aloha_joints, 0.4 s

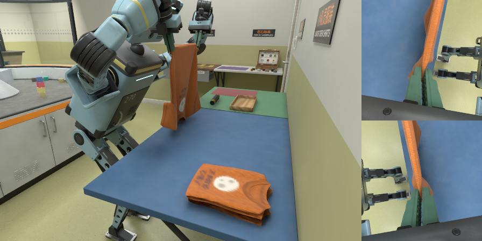R joints 152 46 -67 103 -47 98 -13, 389 -153 391, 1 48 -88, 100 -2 0, 4. L joints 149 46 -65 101 132 -100 -16, 399 157 392, 0 -48 -88, -100 1 0, 4. Torso joints 319. Base. Camera 762 -1008 439, -34 87 -35, 93 36 0
[2.607, 0.797, -1.126, 1.758, 2.308, -1.738, -0.274, 0.04, 2.649, 0.811, -1.164, 1.798, -0.817, 1.702, -0.232, 0.04, 0.319, 0.000, 0.000, 0.000]

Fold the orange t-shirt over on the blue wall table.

[2.532, 0.769, -1.171, 1.739, 2.194, -1.741, -0.348, 0.06, 2.574, 0.782, -1.216, 1.770, -0.925, 1.712, -0.310, 0.06, 0.319, 0.000, 0.000, 0.000]
